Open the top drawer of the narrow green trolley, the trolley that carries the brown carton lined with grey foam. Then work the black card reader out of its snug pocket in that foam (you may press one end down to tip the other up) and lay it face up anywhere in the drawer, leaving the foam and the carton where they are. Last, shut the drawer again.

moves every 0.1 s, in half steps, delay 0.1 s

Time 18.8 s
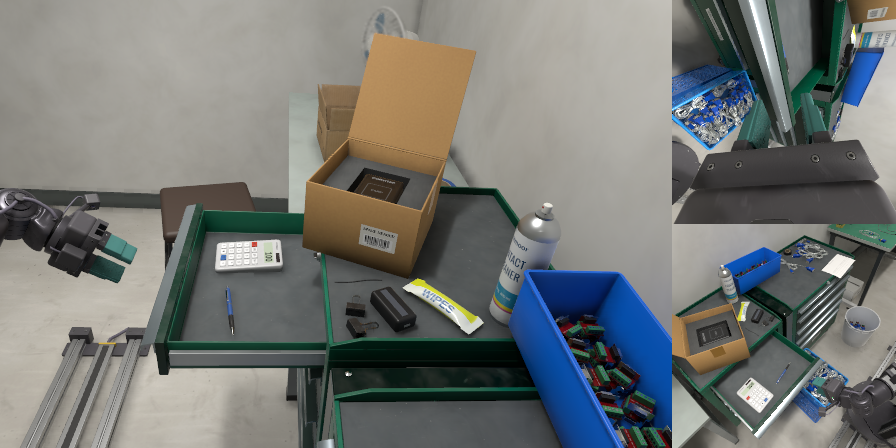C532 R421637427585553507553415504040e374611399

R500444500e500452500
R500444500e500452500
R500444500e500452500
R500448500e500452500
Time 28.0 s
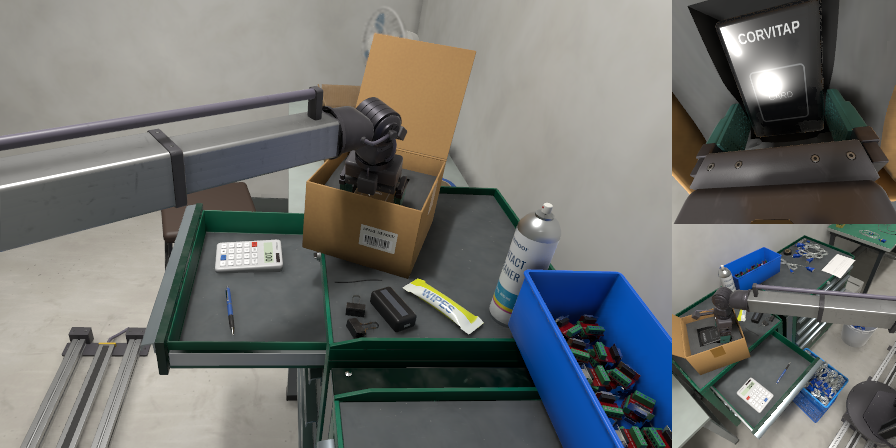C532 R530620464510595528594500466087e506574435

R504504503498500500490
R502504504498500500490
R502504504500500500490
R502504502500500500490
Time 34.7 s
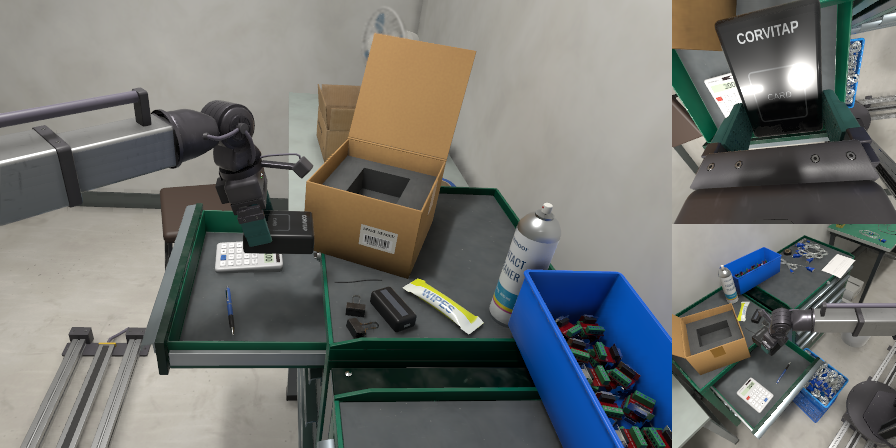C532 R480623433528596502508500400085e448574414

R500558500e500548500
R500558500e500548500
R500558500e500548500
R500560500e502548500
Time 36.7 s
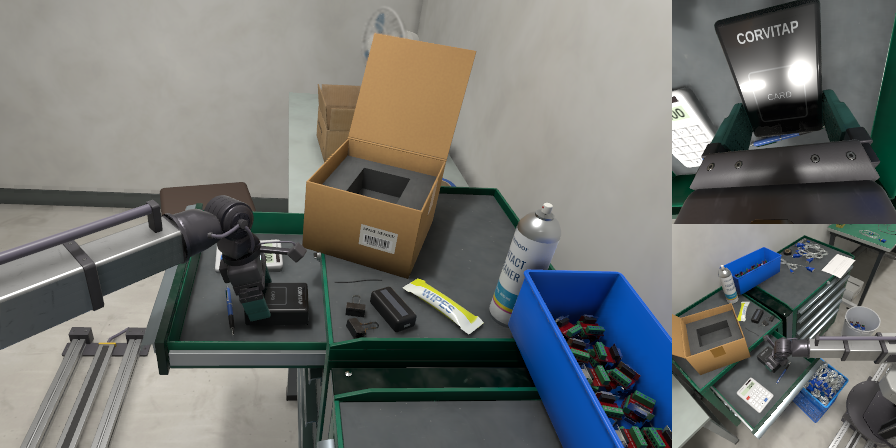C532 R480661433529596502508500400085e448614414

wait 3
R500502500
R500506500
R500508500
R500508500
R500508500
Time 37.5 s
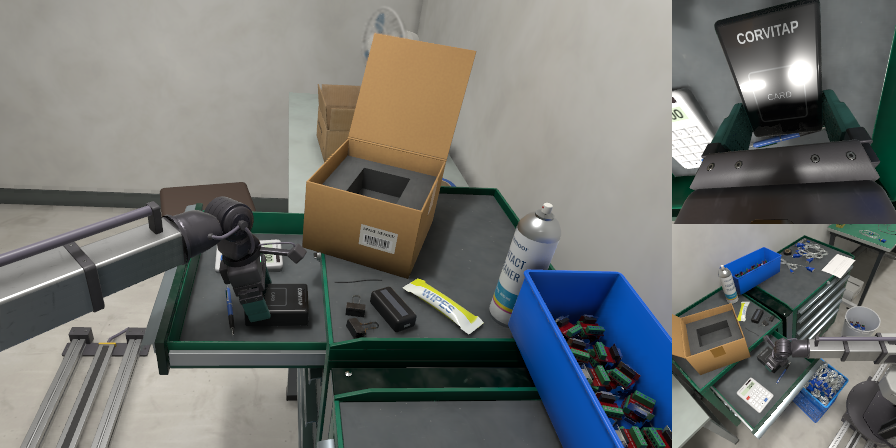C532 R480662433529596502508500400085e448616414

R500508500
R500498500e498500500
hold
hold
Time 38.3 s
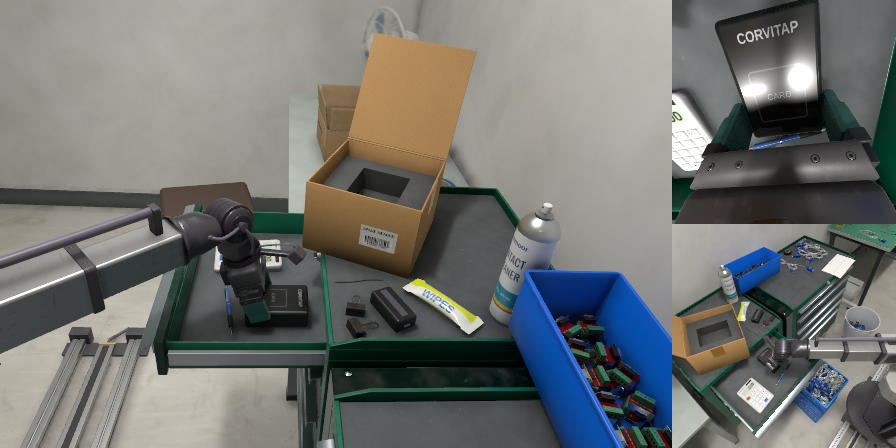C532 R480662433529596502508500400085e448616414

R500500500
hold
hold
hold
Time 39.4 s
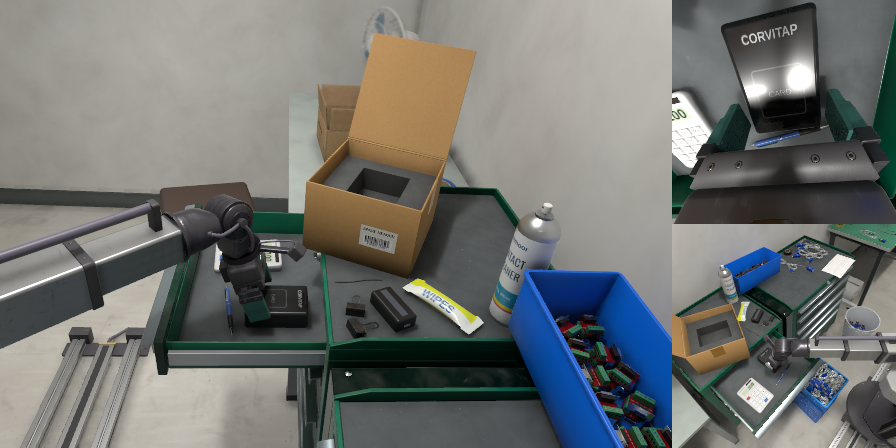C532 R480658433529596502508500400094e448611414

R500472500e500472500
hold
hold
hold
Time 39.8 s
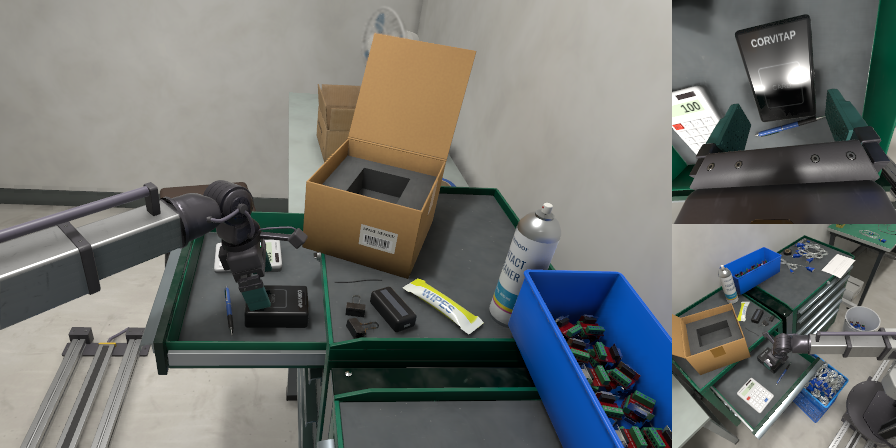C532 R480653433529596502508500400094e448607414

R494498499500500496500
R484496498501500492487
R466490498502500484500
R451486498503500477473
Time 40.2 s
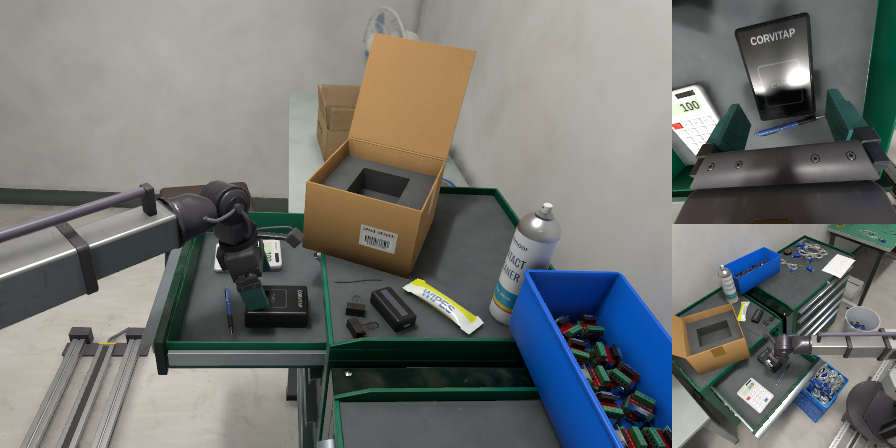C532 R478653432533594503508500400094e443607413

R433478496502500469500
R421472494502500464465
R412466492501500462500
R408464493503500461466
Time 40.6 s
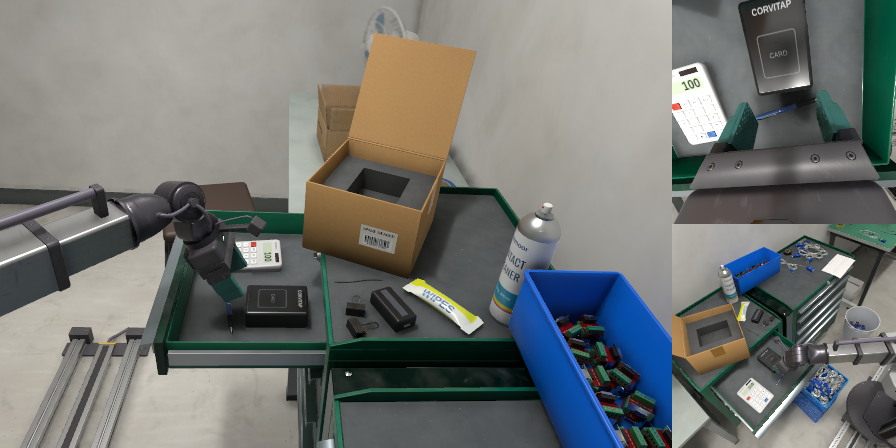C532 R464648431552585504508500400065e420607409

R405462493504500463500
R403460494504500465471
R403462494502500469500
R403464494501500474483
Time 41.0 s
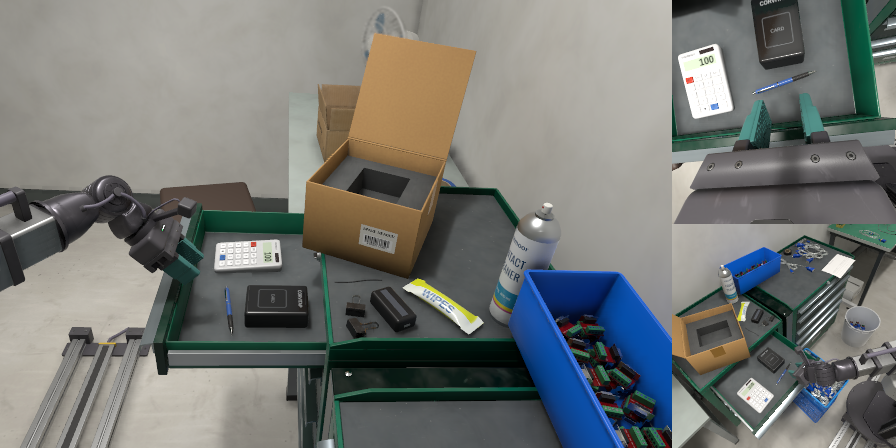C532 R445641430572569506508500400029e396607404

R413470494501500478500
R425476495502500484500
R447488496501500490500
R468494498499500494500
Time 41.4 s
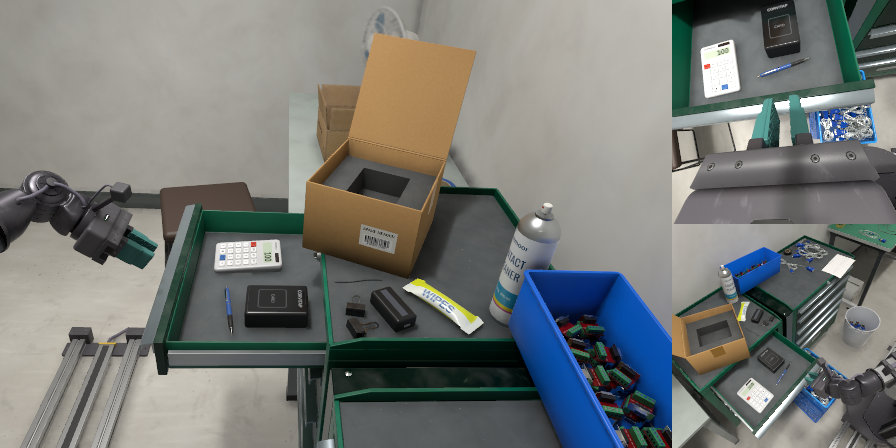C532 R428635428581559507508501400016e380607401

R486498500
hold
hold
hold
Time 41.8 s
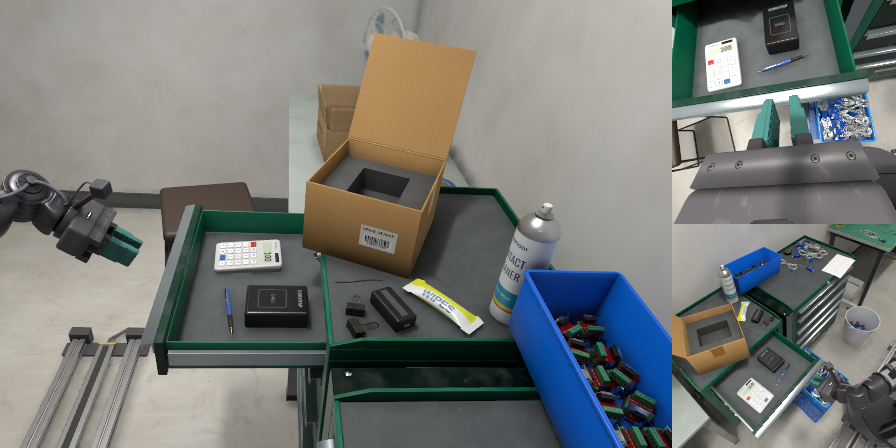C532 R425635428582558507508500400016e378607401

R500506500
R500518500e500518500
R500534500e500534500
R500550500e502544500
R500560500e504548500
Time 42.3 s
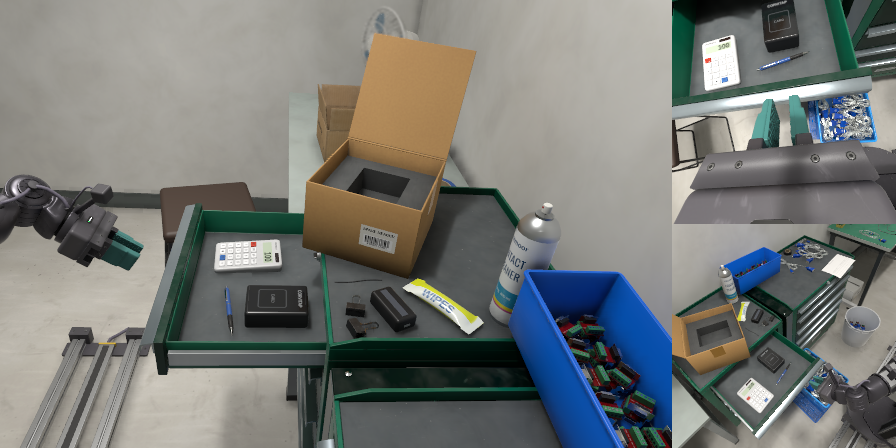C532 R425639428582557507508500400016e378613401

R500560500e504548502
R500558500e502548500
R500550500e500548500
R500538500e498544500
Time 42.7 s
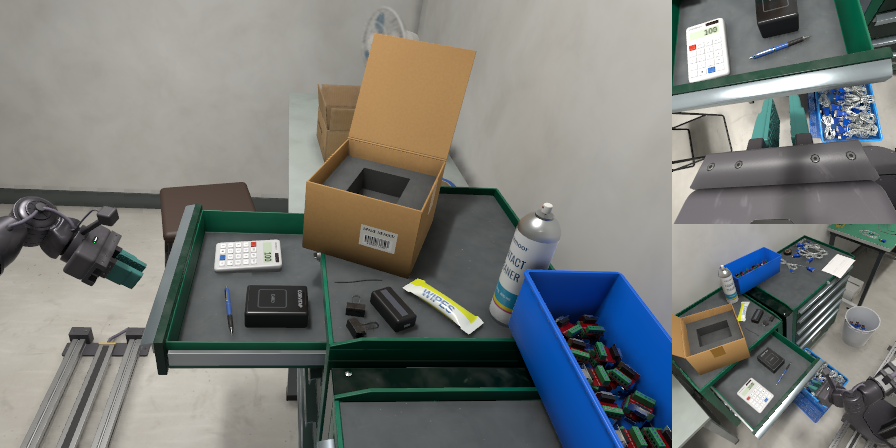C532 R425650428581559507508500400016e379623401

R500522500e498526500
R500506500
hold
hold
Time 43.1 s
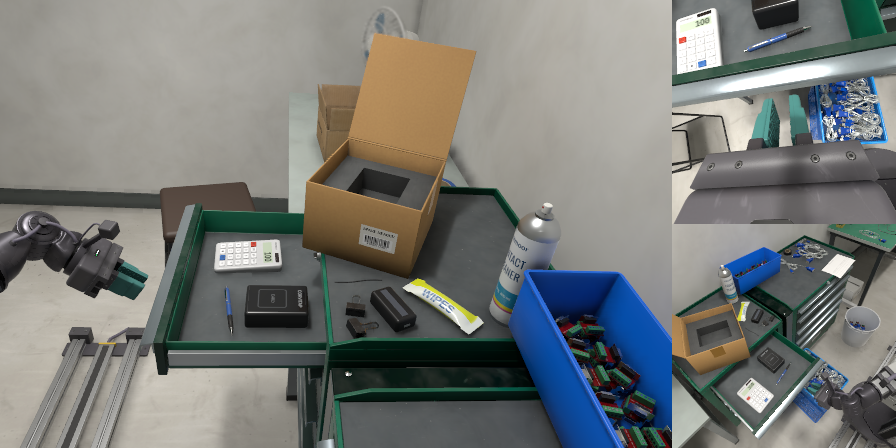C532 R425654428582557507508500400016e378626401

hold
R504500500
R508500501
R518500502
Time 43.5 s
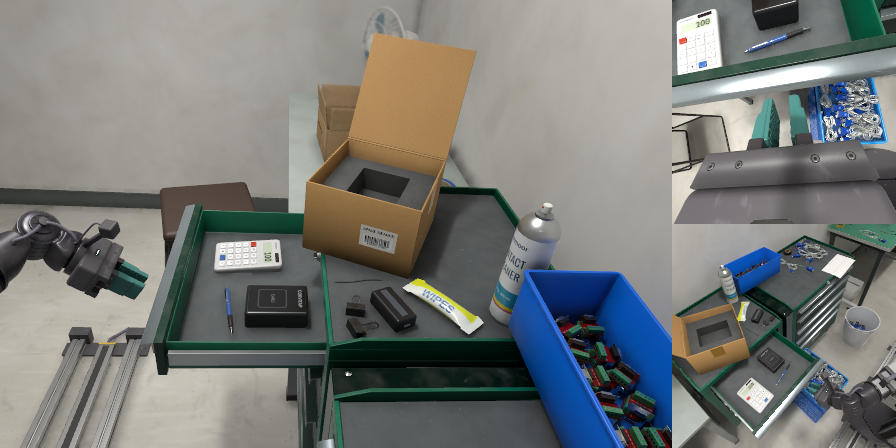C532 R426654428582557507508500400016e379626401

R527500503
R543500503
R559500503
R575500505
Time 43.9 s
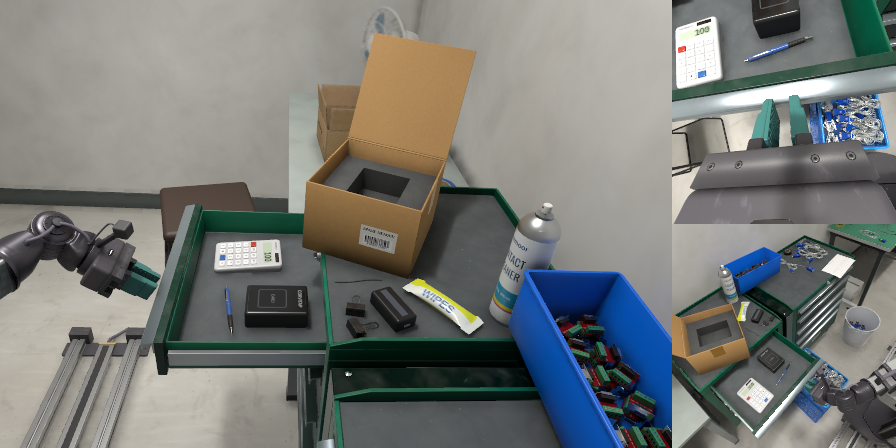C532 R435654429582557507508500400016e385626402

R590500507
R598500508
R602500508
R604500508
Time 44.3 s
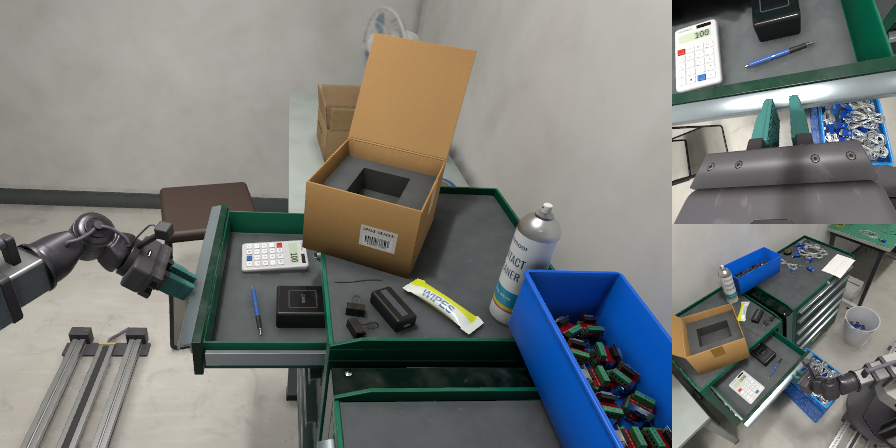C532 R452654430582557507508500400016e401626405

R602500508
R602500508
R604500510
R602500510
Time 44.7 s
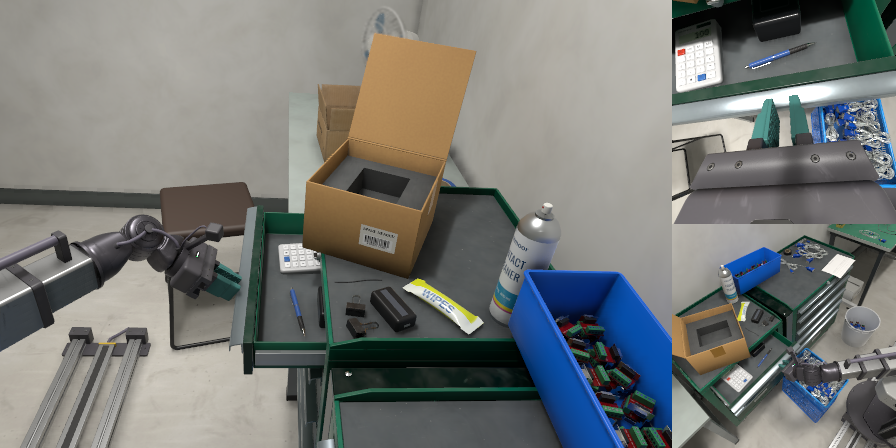C532 R476654432582557507508500400017e419626409

R602500508
R595500507
R585500506
R571500505
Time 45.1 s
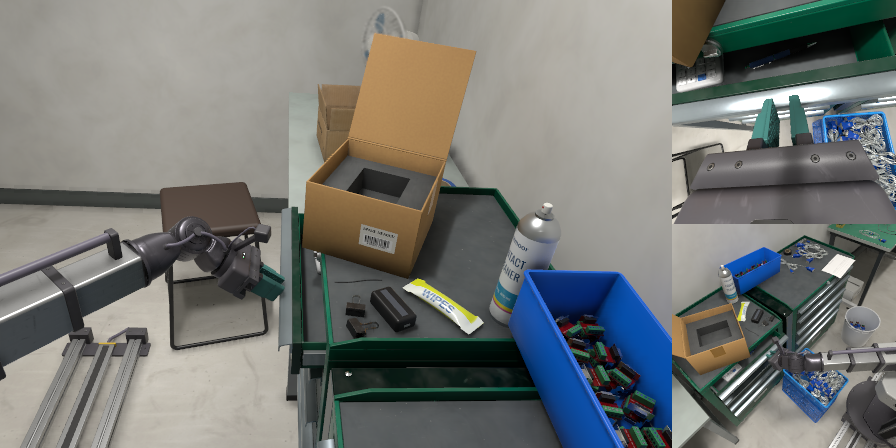C532 R494654434582557507508500400016e436626412

R555500505
R539500503
R525500503
R516500502
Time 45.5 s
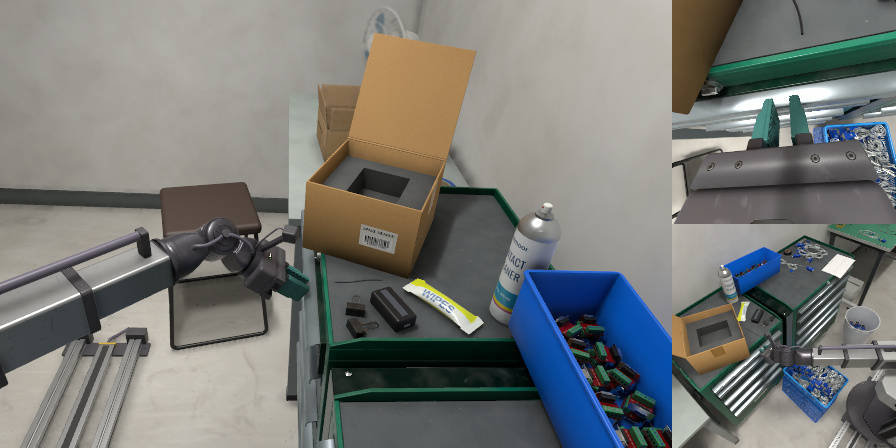C532 R501654434582557507508500400016e444626413

R512500501
hold
R504500500
hold
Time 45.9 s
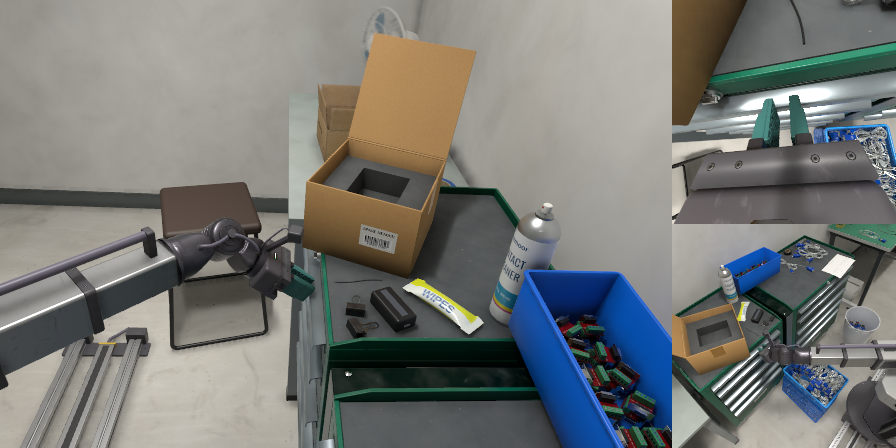C532 R502654435582557507508500400016e445626413

hold
R496500500500500500507
R484500500500500500528
R466500498
R449498496500500500540
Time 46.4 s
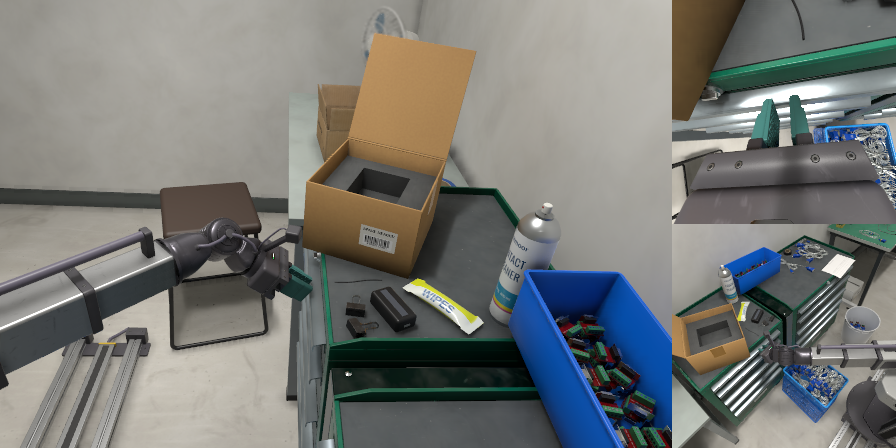C532 R499654434582557507508500400026e442626413

R439500495500500500540
R435500496500500500540
R437500494500500500540
R441500495500500500540
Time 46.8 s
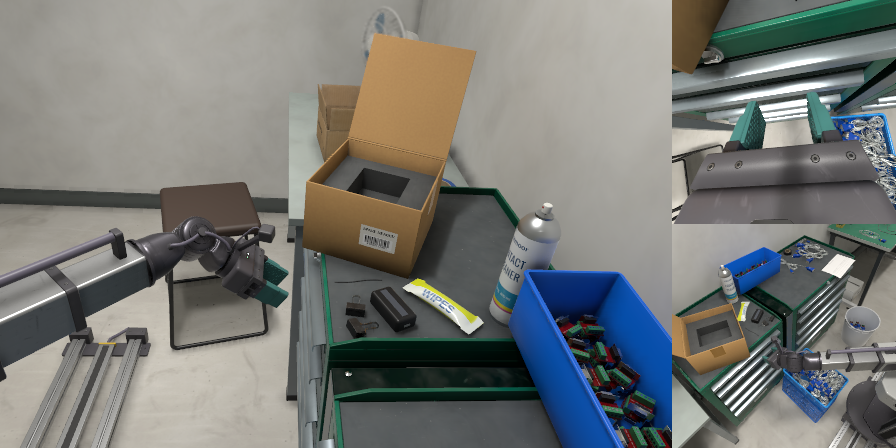C532 R485654433582557507508500400066e431626411

R457500497500500500532
R472500499
R488502499
hold
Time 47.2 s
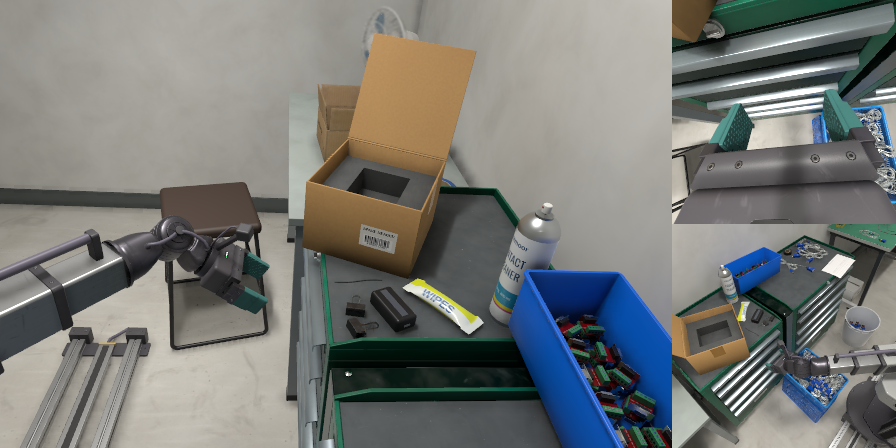C532 R480654433582557507508500400094e425626410

R500500500
R500500500
hold
hold
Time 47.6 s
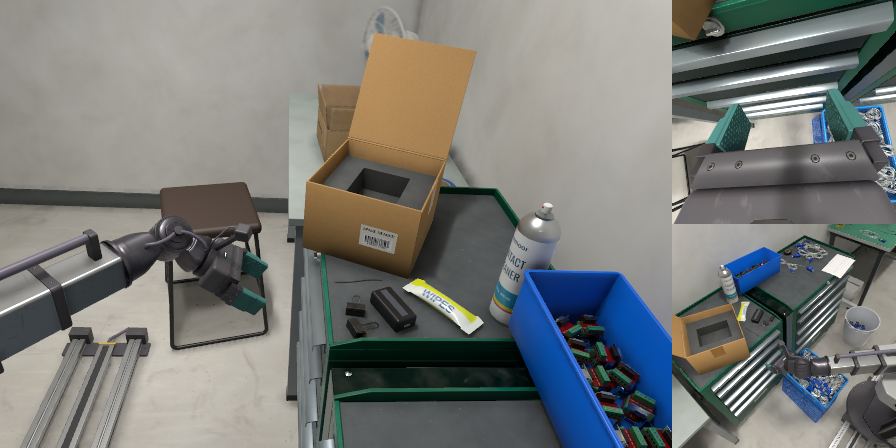C532 R480654433582557507508500400094e425626410

hold
hold
hold
hold
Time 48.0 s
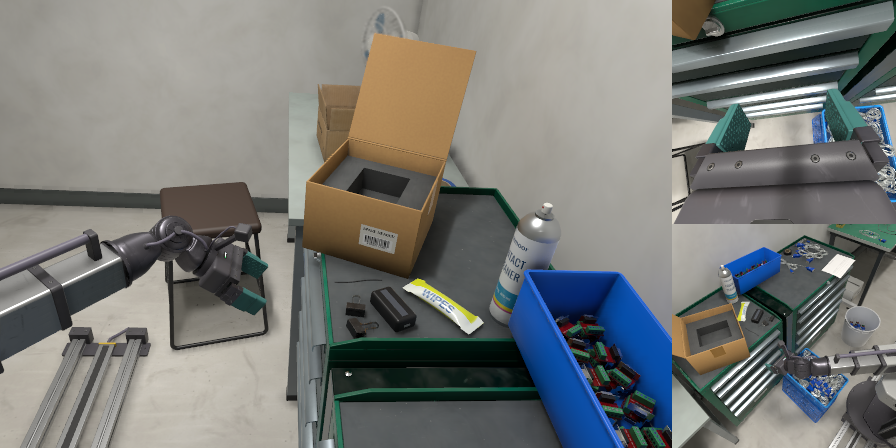C532 R480654433582557507508500400094e425626410

done
